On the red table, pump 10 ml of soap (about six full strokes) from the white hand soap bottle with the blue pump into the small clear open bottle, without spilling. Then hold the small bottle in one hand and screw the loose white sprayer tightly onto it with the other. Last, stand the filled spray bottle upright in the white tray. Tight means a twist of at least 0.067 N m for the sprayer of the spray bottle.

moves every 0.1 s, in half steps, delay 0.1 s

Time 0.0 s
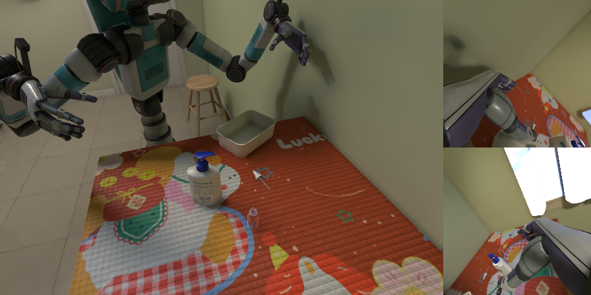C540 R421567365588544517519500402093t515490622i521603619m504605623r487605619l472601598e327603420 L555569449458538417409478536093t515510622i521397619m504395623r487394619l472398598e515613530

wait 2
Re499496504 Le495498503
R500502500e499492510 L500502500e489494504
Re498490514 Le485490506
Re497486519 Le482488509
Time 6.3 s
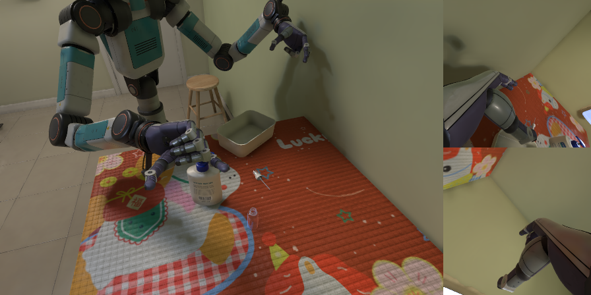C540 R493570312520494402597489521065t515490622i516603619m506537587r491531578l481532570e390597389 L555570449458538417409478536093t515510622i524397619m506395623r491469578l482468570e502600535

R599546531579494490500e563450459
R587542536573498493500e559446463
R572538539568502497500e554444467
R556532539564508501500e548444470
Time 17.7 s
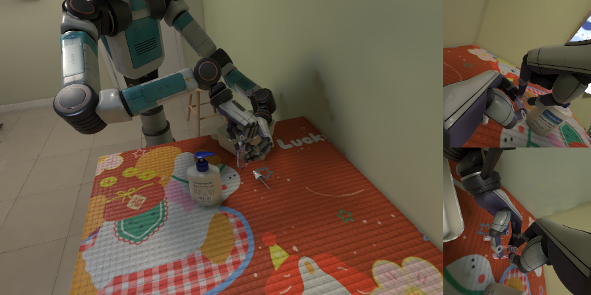C540 R511610379491594467596500473000t516535621i516561622m507533570r492529564l483531556e413573376 L512618379426537444440500580022t515471621i523434623m506434622r492469576l482469568e494594496

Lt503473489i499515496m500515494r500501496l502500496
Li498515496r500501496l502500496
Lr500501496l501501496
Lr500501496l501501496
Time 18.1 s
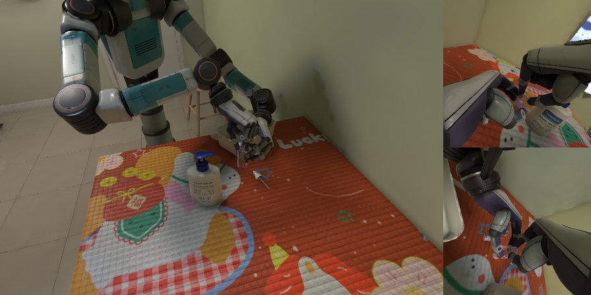C540 R511610379491594467596500473000t517535621i516561622m507533570r492529564l483531556e413573376 L512618379426537444440500580021t515470621i523435623m507434622r492471571l484470562e494594496

Rt501506498i501493499r500500499
Rt500499500i500499500r500500499l500500499 Lt504473488r500501496l500500497
Ri500501500r499500500l499500500
Rr499500500l500500501 Lr500501496
Rt501500500i500501500r500501500l500500501 Lr500500496l500499499
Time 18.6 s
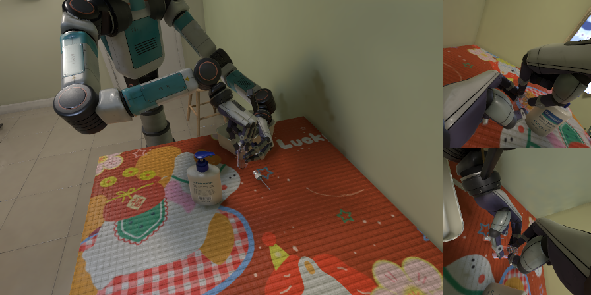C540 R511610379491594467596500473000t516533622i516562622m507533570r492529564l483531556e413573376 L512618379426537444440500580021t515470621i523435623m507434622r492472568l483470559e494594496

Rt501499500i500501500r501500500l501500500
Rt500495500i499505501m500500501l501500501
Rt499491500i499509501m500502505r499501504l500500506
Ri499511500m500501510r499501506l500500505 Lr500499497l501500500
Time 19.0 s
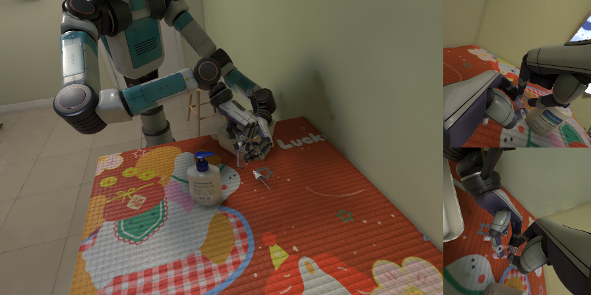C540 R511610379491594467596500473003t517531622i516564623m507533570r493529564l483531557e413573376 L512618379426537444440500580021t515470621i523435623m507434622r492472565l483469557e494594496

Rt499495500i499510500m500502512l500501509
Ri499510500m500501507r499500503l500500505
Ri499510500m499502505r499501503l500500506
Rm499501504r500501503l500500505
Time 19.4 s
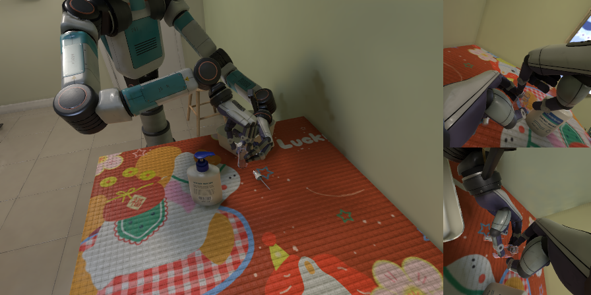C540 R511610379491594467596500473012t516524622i515568623m507535582r492530572l482531564e413573376 L512618379426537444440500580021t516470621i523434623m507434622r492471564l483469556e494594496

Ri499510500m500501504r500501503
R502486501r500501503
R503462503i499510500m500501502l500501502e508480494
R503442505r500500502
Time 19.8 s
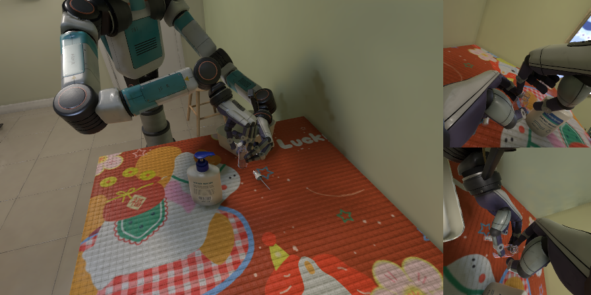C540 R511609379491594467596500473016t516524622i515574623m507536586r492532576l482531568e414571375 L512618379426537444440500580021t516470621i523434623m507434622r492471564l483469556e494594496

R502438507i500499500l500501502 L499498502
R502452507i500494500
R500476503i500493500 Lt502474489
hold
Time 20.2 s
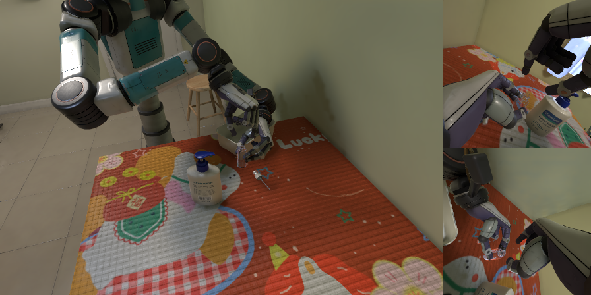C540 R511598380491594467596500473017t515524622i515575623m506537587r492532578l482532570e416567374 L512618379426537444440500580021t516470621i523434623m507434622r492471564l483469556e494594496

hold
hold
Rt504502501i500504500m500500501
Rt527515498i499523498m499510516r499502504l500501502
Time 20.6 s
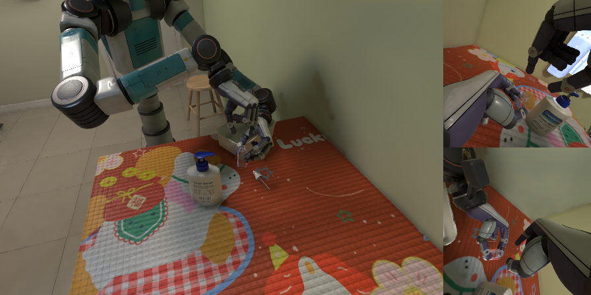C540 R511597380491594467596500473015t516524622i515572623m506537587r492532578l482532570e416567374 L512618379426537444440500580021t515470621i523434623m507434622r492471564l483469556e494594496

Rt547534487i502545489m497547536r496523531l497507514
Rt547552471i507557476m496590524r492569538l486537532
Rt523561458i511546473m498594501r492595517l479573520
Rt495553460m503570477r495584490l482579496
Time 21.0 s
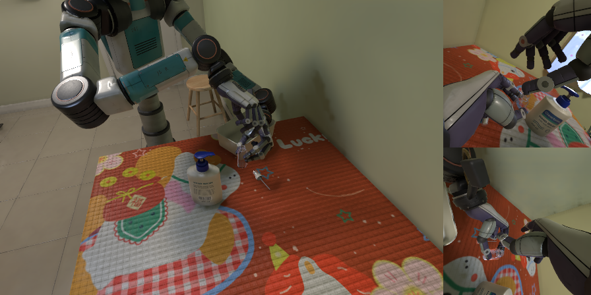C540 R511598380491594467596500473035t571572597i520630603m502616620r484590618l471565602e416567374 L512618379426537444440500580021t515470621i523434623m507434622r492471564l483469556e494594496

Rt486531477i506509490l486553482
Rt490510494i502499501m502510491r500514490
Rt495493507i495478518m500487510r500496503l498503496
Rt493478513i491448528m499439523r501465518l502484512
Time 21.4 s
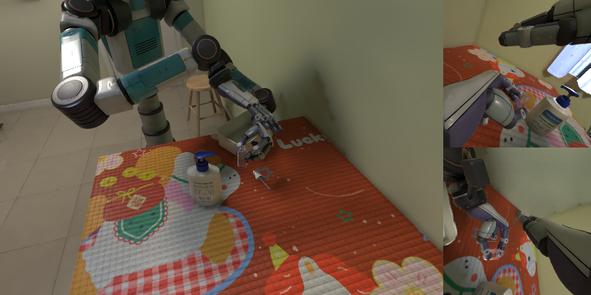C540 R511598380491594467596500473023t558601577i525633600m504644603r483634600l458617584e416567374 L512618379426537444440500580021t515470621i523434623m507434622r492471564l483469556e494594496

Rt483465511i492423521m500406504r505418506l511447517
Rt471456501i498432507m502411479r508409481l518427500
Rt472462496i501458498r507432463l518434479
Rt481477494i501484497l518464471
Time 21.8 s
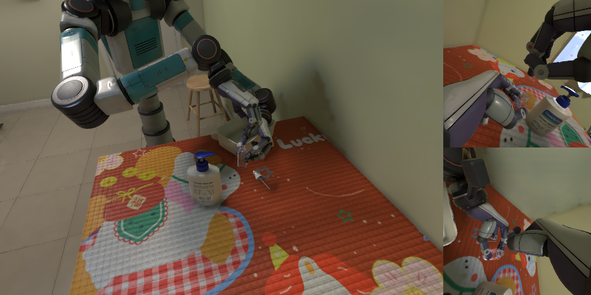C540 R511598380491594467596500473000t532557585i518554620m505544599r490540595l471544591e416567374 L512618379426537444440500580021t515470621i523434623m507434622r492471564l483469556e494594496

Rt490489495m501494492l510489481
Rt496497498i501496499m500496492r501498494
R491494495501500496500t499499499i500498499l501499497 L498496496501500496500
R474488484505504488500t499499499l501499498 L495490488503500487500e514488499
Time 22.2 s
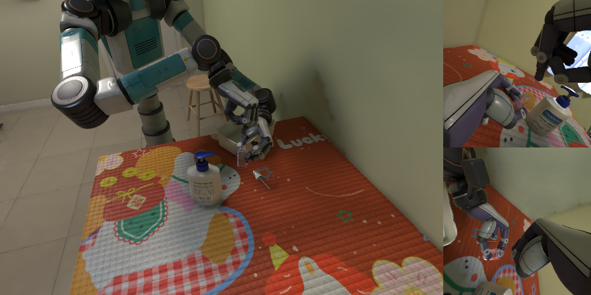C540 R511597380492594467596499473000t523546582i518551620m506537588r491531579l480533572e414567374 L512618378426538444440501580021t515470621i523434623m507434622r492471564l483469556e494593496

R455482470508508481500i500499500r500500499 L490484478504500477500e520480498
R442478460511510475500 L489482473504500470500e518476494
R435474456510512472500t499500499 L487480468505500465500
R432474456512512471500 L486478467507498464500
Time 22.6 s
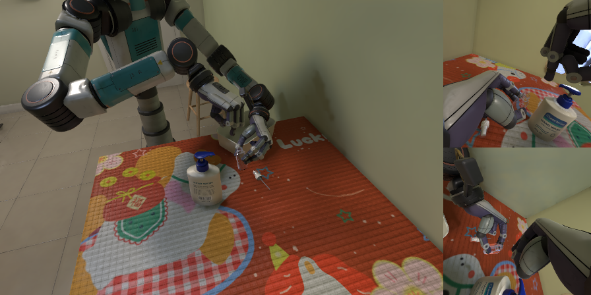C540 R500593372506596474593484465000t522545581i518550619m506537587r491531578l481532571e395565370 L510615373436555446441510580021t515470621i523434623m507434622r492471564l483469556e498588495

R434474455512512471500 L486478467507498464500
R432474454512512471500 L486480467507500464500e516458477
R438476459509512474500 L487482468504500467500e518452479
R449480468508510478500 L489484475505500473500e515456482
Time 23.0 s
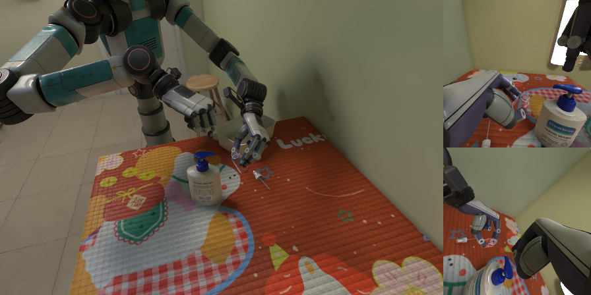C540 R486588362525595480584468456000t521545580i518550619m506537587r491531578l481532571e372556370 L508611366453572449445522581021t515470621i523434623m507434622r492471564l483469556e501580490

R468486479504506485500 L493490484503500481500e509470486
R486494491502502494500 L498494493
hold
hold
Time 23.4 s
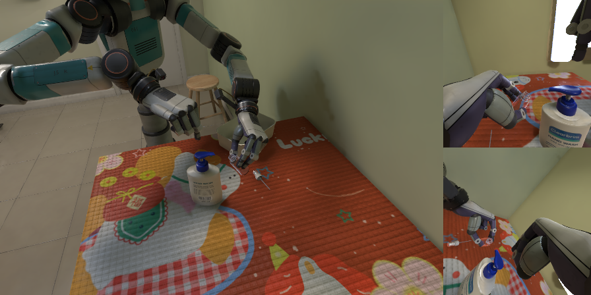C540 R482586360531593482580464453000t521545580i518550619m506537587r491531578l481532571e365551371 L507610363460576449447526581021t515470621i523434623m507434622r492471564l483469556e502576488

hold
R500520500 L474498499502498501500e506494499
R501538498 L451498496t501475490i499515496m498515494e508486499
R501542498 L451498496e506490499
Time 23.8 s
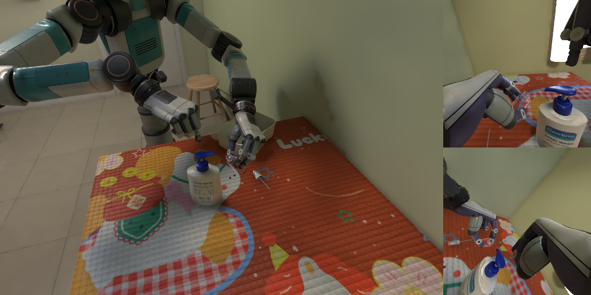C540 R482590360531593482580464453000t521545580i518550619m506537587r491531578l481532571e365552371 L502610363460576450446525580021t515470621i524434623m507434622r492471564l483469556e503575489

R500534500 L466498497502500501500e501494498
R500526503 L484498500
R500518500 L494498501
R500512500 Lt503474489i498513496
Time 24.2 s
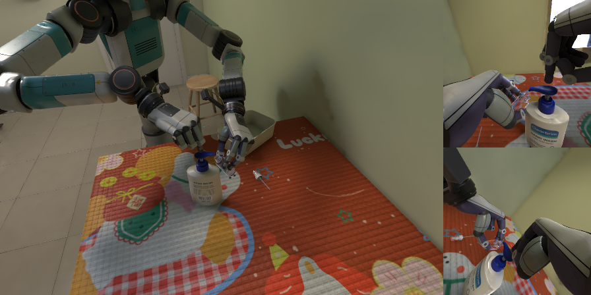C540 R483596359531593482580464453000t521545580i518550619m506537587r491531578l481532571e366554372 L498610363459577450446524581021t514471621i524435623m505434622r492471564l483469556e504574488

hold
hold
hold
R499506502
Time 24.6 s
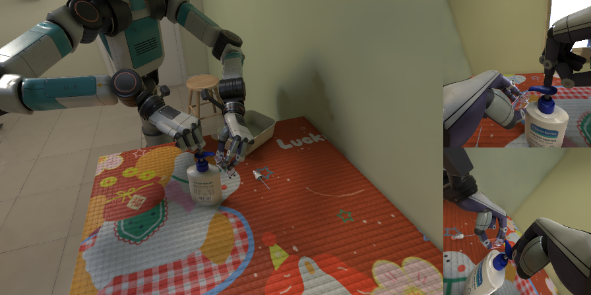C540 R483597359531593482580464453000t521545580i518550619m506537587r491531578l481532571e366555372 L498610363459576450446524581021t514471621i524435622m505434622r492471564l483469556e504574488

R499516502 L500498497e504490495
R499518502 Le504488495
R499520502
R499522502
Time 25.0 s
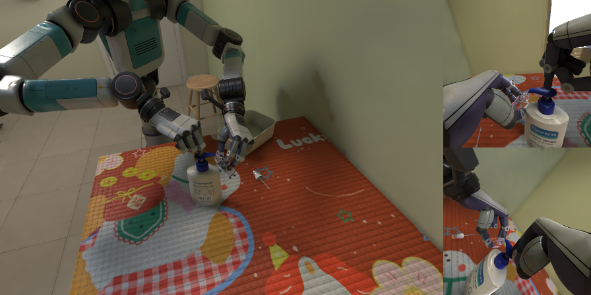C540 R483599360532593481580463453000t521545580i518550619m506537587r491531578l481532571e365555372 L498610362459576450446524581021t514471621i524435622m505434622r492471564l483469556e504573488

R499524502
R499526502 Lt504474489i498514496
R500528500
R500526500
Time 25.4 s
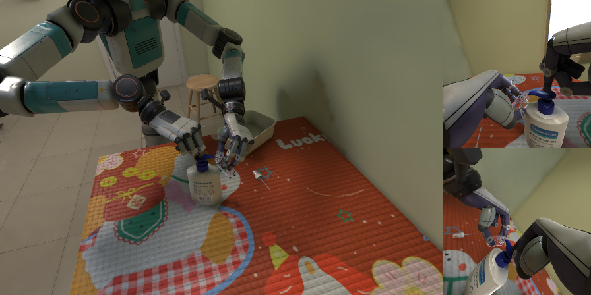C540 R483600360532593481580462453000t521545580i518550619m506537587r491531578l481532571e365556372 L498610362459576450446524581021t514471621i524435622m505434622r492471564l483469556e504573488

Ri500499500
hold
hold
Ri500499500
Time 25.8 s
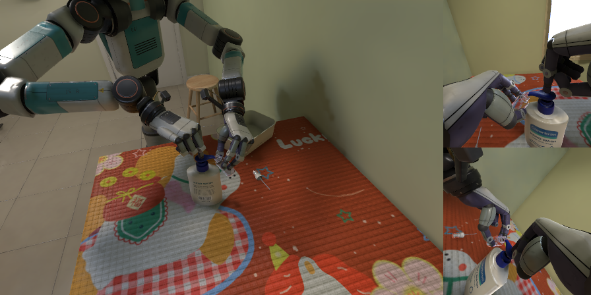C540 R483600360532593481580462453000t521545580i518550619m506537587r491531578l481532571e365556372 L498610362459576450446524581021t515471621i524435622m505434622r492471564l483469556e504573488

hold
L503502497
Ri500498499
hold
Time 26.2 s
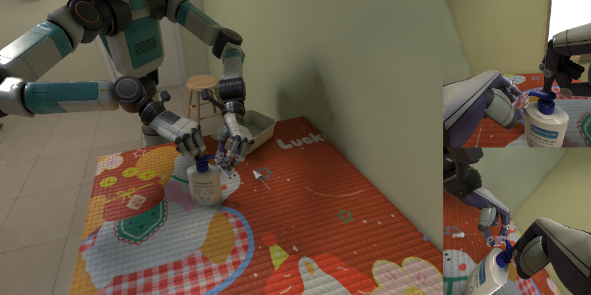C540 R483600360533593481580462453000t521545580i518550619m506537587r491531578l481532571e365556372 L498610362459576450446524581021t515471621i524435622m505434622r492471564l483469556e504573487

hold
Ri501497499
hold
Ri501496499
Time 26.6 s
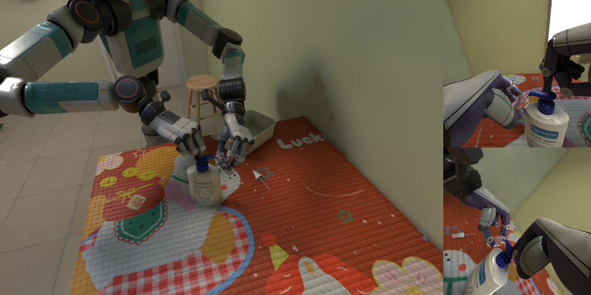C540 R483600359533593481580462453000t521545580i518550619m506537587r491531578l481532571e365556372 L498610362459576450446524581021t515471621i524435622m505434622r492471564l483469556e504573487

Ri500497499
R500520503
R500506503i500498499
R499490502
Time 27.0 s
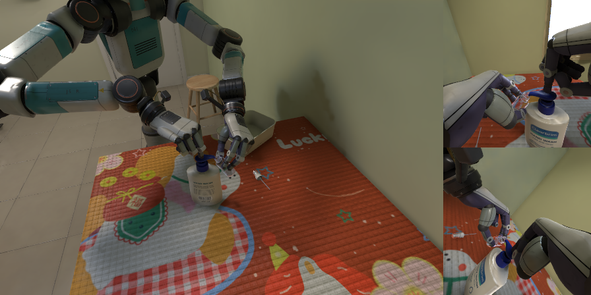C540 R483600359532593481580463453000t521545580i518550619m506537587r491531578l481532571e366556372 L498610362459576450446524581021t515471621i524435622m505434622r492471564l483469556e504573487

R499486502
R499490502
R499502502
R499510502i500499500
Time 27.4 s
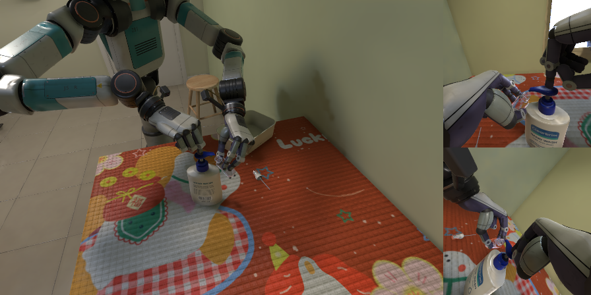C540 R483598360531593482580464453000t521545580i518549619m506537587r491531578l481532571e366555372 L498610362459576450446524581021t515471621i524435622m505434622r492471564l483469556e504573487

R499516502i500501500
R499522502
R500524500
R502526501i500501500
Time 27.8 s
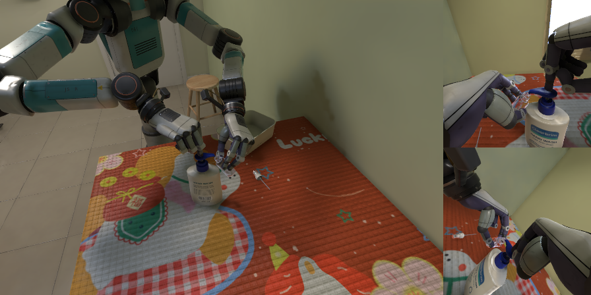C540 R482599360532593481580463453000t521545580i518549619m506537587r491531578l481532571e365556372 L498610362459576450446524581021t515471621i524435622m505434622r492471564l483469556e504573487

R502530501 Lt504473489i497515496m500514494
R500532500
hold
R499524502
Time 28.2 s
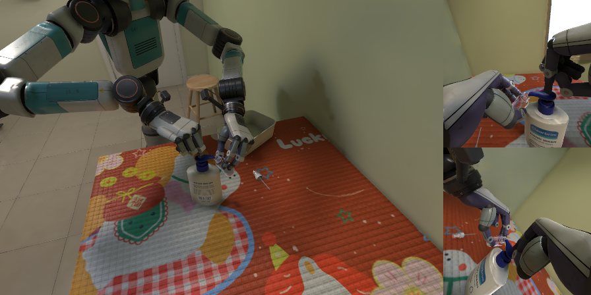C540 R482600360533593481580462453000t521545580i518549619m506537587r491531578l481532571e365556372 L498610362459576450446524581021t515471621i523435623m505434622r492471564l483469556e504573487

R500508500i500502501
R500490500
R502484501 L501500498
R502488501
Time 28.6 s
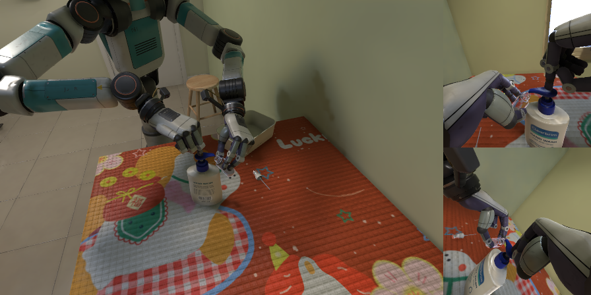C540 R482598360531593482580464453000t521545580i518550619m506537587r491531578l481532571e365555372 L498610362459576450446524581021t515471621i523435623m505434622r492471564l483469556e504573487

R502502501
R500510500i500499500
R499516502e501496498
R500522500e501498498
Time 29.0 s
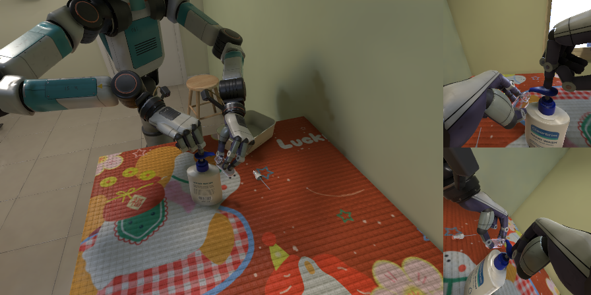C540 R483598360531593481580463453000t521545580i518551620m506537587r491531578l481532571e366555372 L498610362459576450446524581021t515471621i523435623m505434622r492471564l483469556e504573487

R498524499e502506501
R497526500i500499500
R497528500
R498530499i500498499
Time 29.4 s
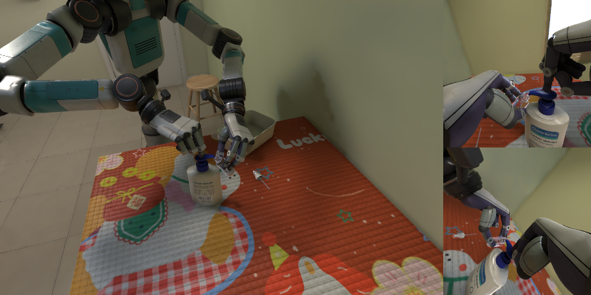C540 R483600360532593481580463453000t521545580i518551620m506537587r491531578l481532571e366555372 L498610362459576450446524581021t515471621i523435623m505434622r492471564l483469556e504572487

R498528499
R498524499i500497499
R498508499i501495498
R498490499
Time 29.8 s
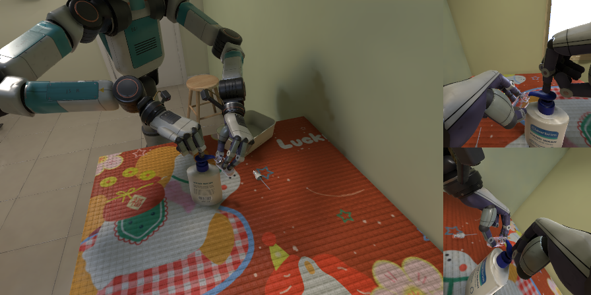C540 R483600360532593481580463453000t521545580i517551620m506537587r491531578l481532571e366555372 L498610362459576450446524581021t515471621i523435623m505434622r492471564l483469556e504572487

R498484499i500496499
R497488500
R497502500i500499500
R500510500i500499500
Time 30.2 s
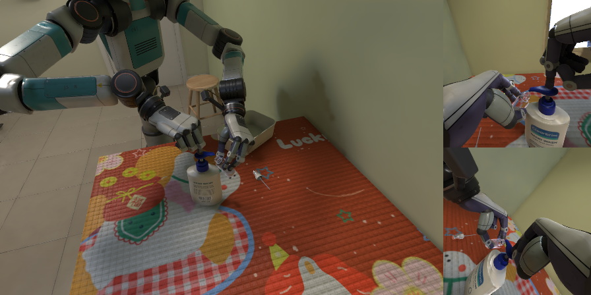C540 R483598360531593482580464453000t521545580i518548619m506537587r491531578l481532571e366554372 L498610362459576450446524581021t515471621i523435623m505434622r492471564l483469556e504572487

R500516500i500501500
R500522500
R500524500i500502501
R499526502
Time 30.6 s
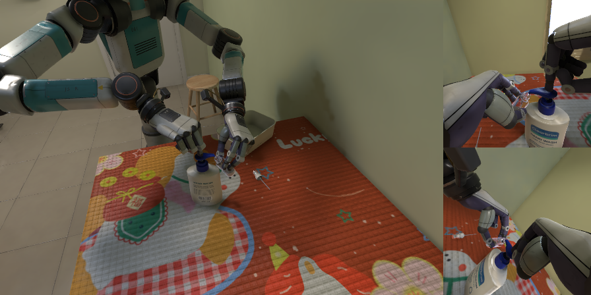C540 R483599360532593481580463453000t521545580i518548619m506537587r491531578l481532571e366555372 L498610362459576450446524581021t515471621i523435623m505434622r492471564l483469556e504572487

R500530500 Lt502474489
R500530500i499502501
R500528500
R500524500i499503501
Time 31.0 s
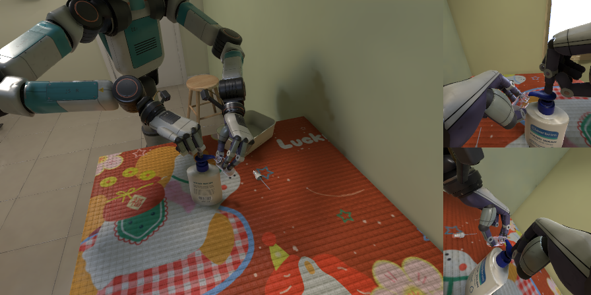C540 R482600360533593481580462453000t521545580i518549619m506537587r491531578l481532571e365556372 L498610362459576450446524581021t514471621i523435623m505434622r492471564l483469556e504572487

R500508500
R501490498
R501484498
R500488500
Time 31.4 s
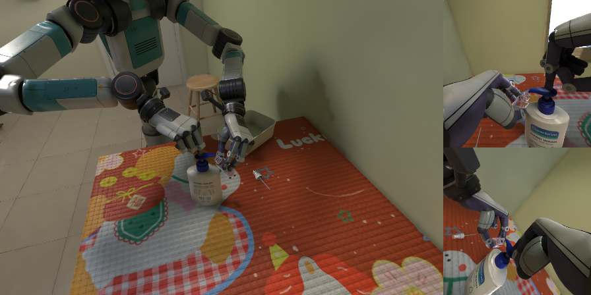C540 R482598360531593482580464453000t521545580i518550619m506537587r491531578l481532571e365554372 L498610362459576450446524581021t514471621i523435623m505434622r492471564l483469556e504573487

R500500500
R500510500i500499500
R499516502
R500520500
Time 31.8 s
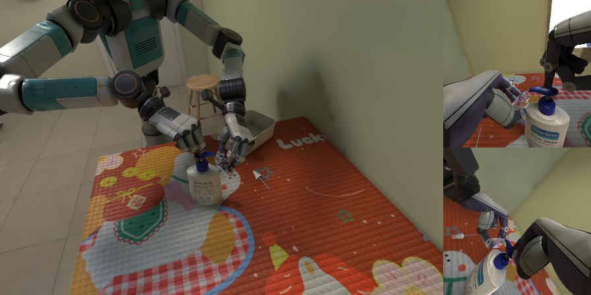C540 R482598360531593481580463453000t521545580i517551620m506537587r491531578l481532571e366555372 L498610362459576450446524581021t514471621i523435623m505434622r492471564l483469556e504572487

R500524500i500498499
R499526502
R499530502i500498499
R499530502i500501500
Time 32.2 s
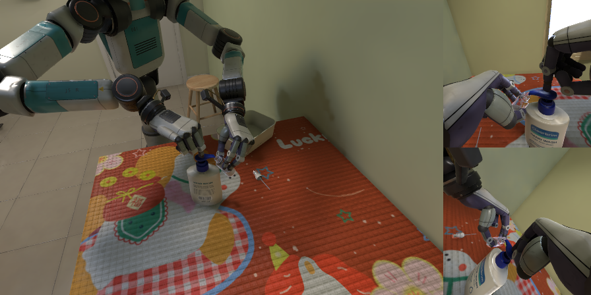C540 R483600360532593481580463453000t521545580i517551620m506537587r491531578l481532571e366556372 L498610362459576450446524581021t514471621i523435623m505434622r492471564l483469556e504572487

R499528502
Ri500501501
Ri501495499
hold
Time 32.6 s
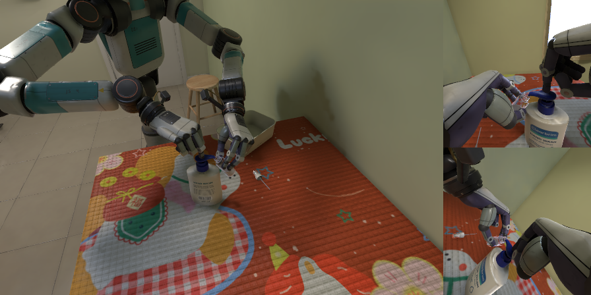C540 R482600360533593481580462453000t521545580i517552620m506537587r491531578l481532571e365556372 L498610362459576450446524581021t514471621i523435623m505434622r492471564l483469556e504572487

hold
Ri501495498
hold
R499524502i501495498
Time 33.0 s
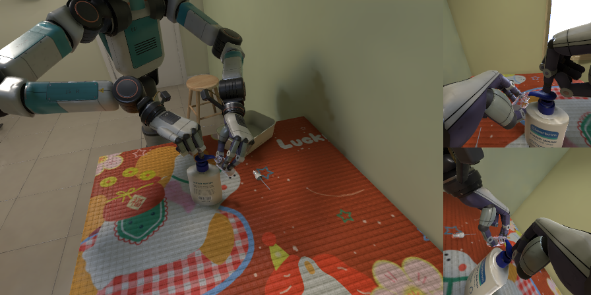C540 R483600360533592481580462453000t521545580i518551620m506537587r491531578l481532571e365556372 L498610362459576450446524581021t514471621i523435623m505434622r492471564l483469556e504572487

R499508502
R499490502i501492497
R499484502
R499488502
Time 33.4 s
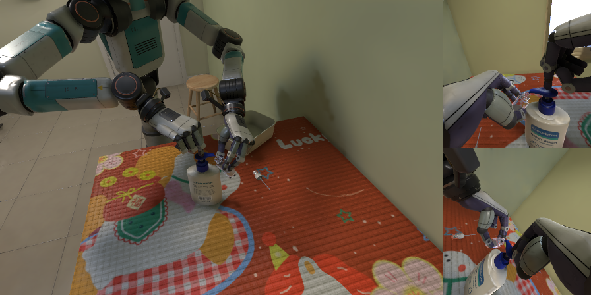C540 R483598360532593482580463453000t521545580i518549619m506537587r491531578l481532571e365555372 L498610362459576450446524581021t514471621i523435623m505434622r492471564l483469556e504572487

R499500502
R500510500i500501500
R500516500i499504502
R500520500
